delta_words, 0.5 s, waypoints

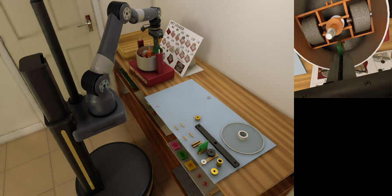R 18 631 1291, 0 100 0, -51 0 86, 4. Base. Camera 841, -5 65 76, 100 7 0

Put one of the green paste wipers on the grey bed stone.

R down 30 away 1 ccw 1 close 4 B500500500
